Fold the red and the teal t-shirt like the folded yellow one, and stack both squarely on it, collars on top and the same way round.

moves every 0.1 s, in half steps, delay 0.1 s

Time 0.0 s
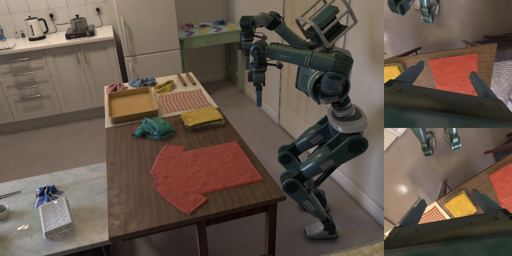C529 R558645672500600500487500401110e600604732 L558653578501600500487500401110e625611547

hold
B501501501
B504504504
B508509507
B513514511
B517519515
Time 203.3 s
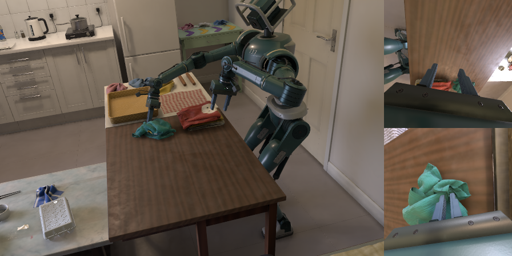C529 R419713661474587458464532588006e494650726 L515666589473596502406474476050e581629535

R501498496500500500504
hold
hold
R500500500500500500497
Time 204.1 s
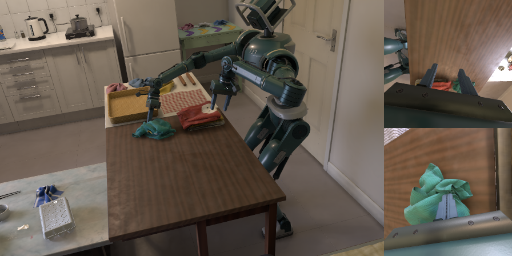C529 R419712660474587458464532588004e494650726 L515666589473596502406474476050e581629535

R500500500500500500495
hold
hold
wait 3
R499496504502502499510
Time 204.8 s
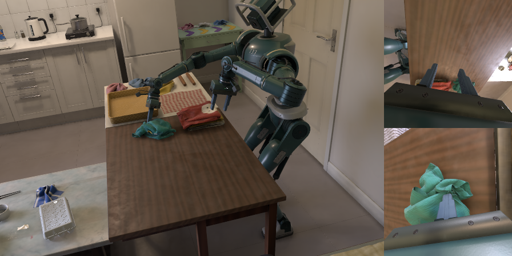C529 R419712660474587458464532588000e494650726 L515666589473596502406474476050e581629535

R500492508504504499520
R501490510506504500500
R499490511508506500524
R499492511508508500500
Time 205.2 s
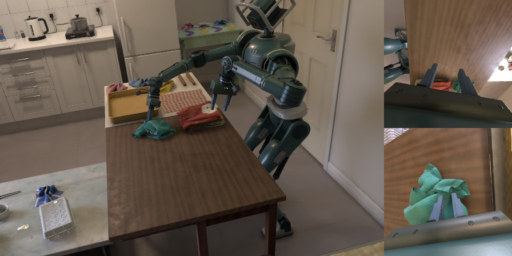C529 R419710662473589463467528590028e494648727 L515666589473596502406474476050e581629535

R501496510510508499515
R501502510510506499500
R500508506510504499507
R497516505510504499500
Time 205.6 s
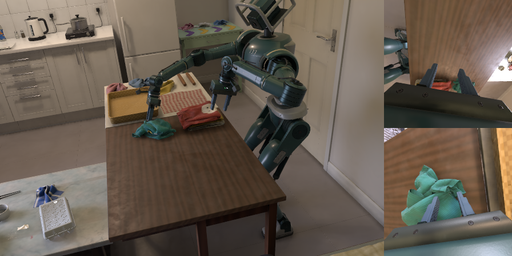C529 R419711664472591470472522594050e493646725 L515666589473596502406474476050e581629535

R499520502508502500500
R501520502
R499518502502500499500
R498516501
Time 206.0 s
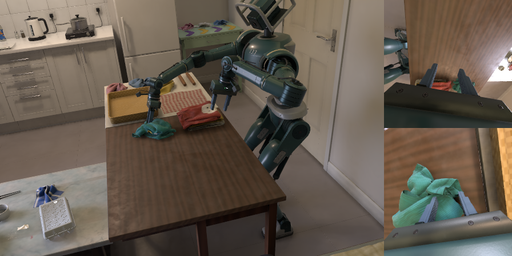C529 R419715665472592474473518595050e494648722 L515666589473596502406474476050e581629535

R499514498
R500512500
R500510500
hold
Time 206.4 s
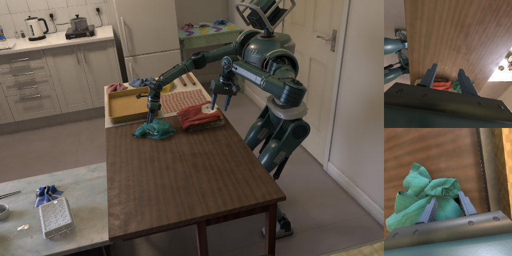C529 R419717665472592474473518595050e494650721 L515666589473596502406474476050e581629535

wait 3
R500502500
hold
R500504500
hold
R500504500
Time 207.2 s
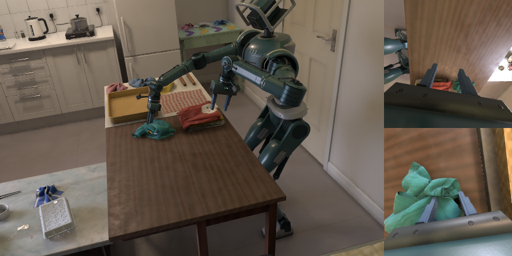C529 R419718665472592474473518595050e494650721 L515666589473596502406474476050e581629535

hold
R500504500
hold
R500504500
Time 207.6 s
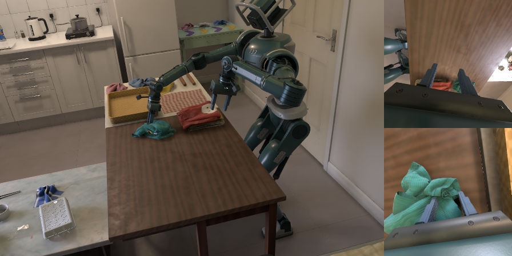C529 R419718665472592474473518595050e494650721 L515666589473596502406474476050e581629535

hold
hold
R500504500
hold
hold
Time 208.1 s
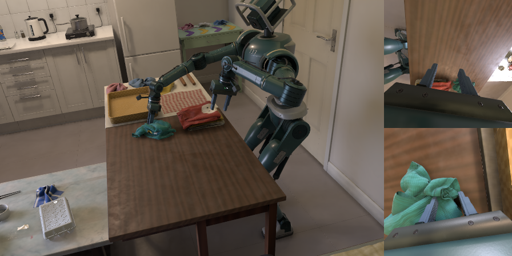C529 R419719665472592474473518595050e494650721 L515666589473596502406474476050e581629535

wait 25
R499504498500500500490
R501504496500500500490
R502504493500500500490
R502502491
R502502491500500500492
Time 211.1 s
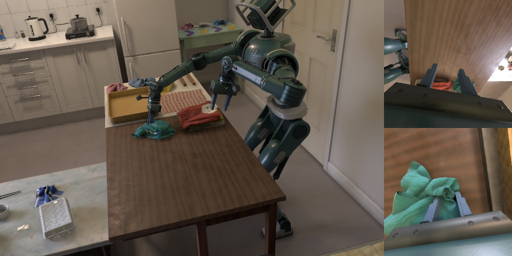C529 R419719664472592474473518595037e494651720 L515666589473596502406474476050e581629535

R502504491
R502504493500500500494
R502504493
R500504494502500499493
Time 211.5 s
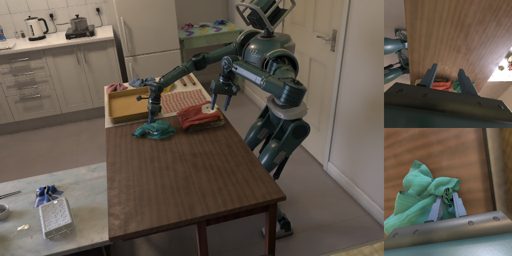C529 R420719662472592474473518595023e494651719 L515666589473596502406474476050e581629535

R502504493
R502506493500502500494
R502506493
R502506493500500500494
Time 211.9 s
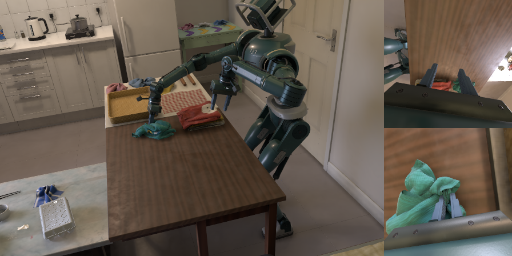C529 R420719661471592474474518595013e495651718 L515666589473596502406474476050e580629535

R504504491502498499494
R504506493
R503506495499500498500
hold
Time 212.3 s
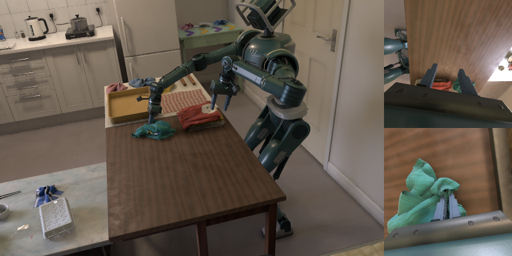C529 R420719660471592475473517595008e495651717 L515666589473596502406474476050e581629535

hold
hold
R501504498
hold
hold
R502506499
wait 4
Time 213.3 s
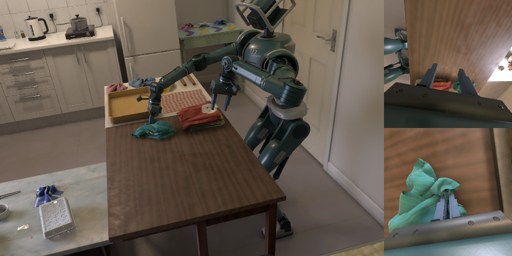C529 R420719660471592474473518595008e495651717 L515666589473596502406474476050e581629535

hold
R502504499
hold
hold
hold
R502506499
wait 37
R500494500500502500500
R502488499502504501500
R502482499502504501500
R499476498501504502500
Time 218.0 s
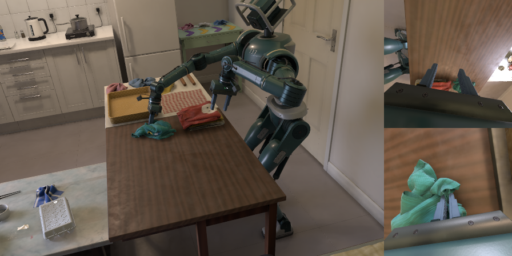C529 R421717659470592475475517595008e494649718 L515666589473596502406474476050e581629535

R499470498501506502500
R500466500502508501500
R499462498503508503500
R501462498501508504500
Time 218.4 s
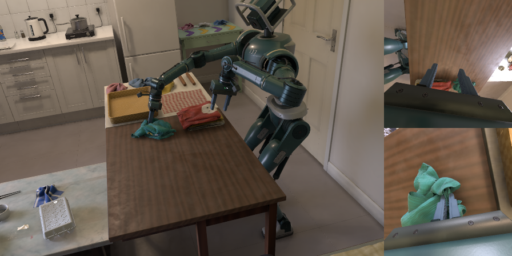C529 R420710659468592478479516596007e493645720 L515666589473596502406474476050e581629535

R501462498501508504500
R499460498501508504500
R500458494497512505500
R502456493493514504500
